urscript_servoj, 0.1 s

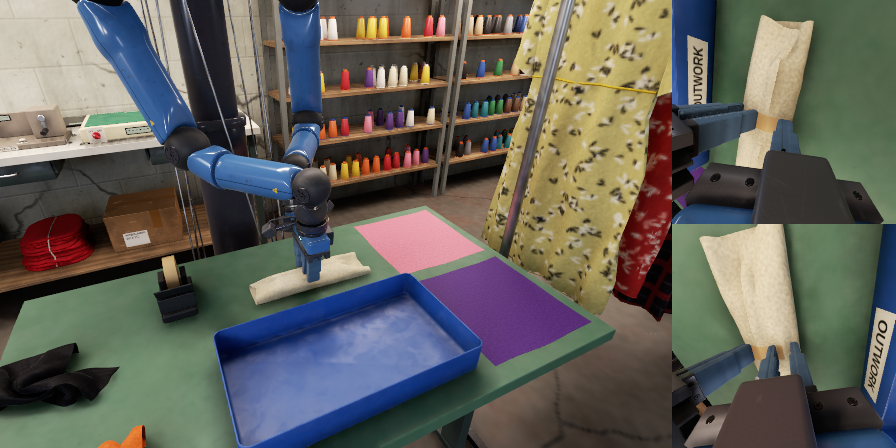R joints -38 22 69 4 -97 -52, 438 84 40, -13 0 -99, 99 -1 -13, 19. L joints -27 -21 111 -6 -64 -60, 374 86 29, 44 -13 -89, -90 -5 -44, 0. Torso joints 751. Base. Camera 1084 -148 548, -79 36 -49, 42 91 -1
servoj([-0.6606, 0.3879, 1.1970, 0.0751, -1.6864, -0.8998]) # right
rq_move(204) # right
servoj([-0.4765, -0.3678, 1.9425, -0.0997, -1.1114, -1.0471]) # left
rq_move(255) # left
set_torso([0.751])
set_base([0.000, 0.000, 0.0000])

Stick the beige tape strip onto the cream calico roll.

servoj([-0.6532, 0.3960, 1.2139, 0.0802, -1.7170, -0.9047]) # right
rq_move(205) # right
servoj([-0.4878, -0.4013, 2.0058, -0.1006, -1.1453, -1.0385]) # left
rq_move(254) # left
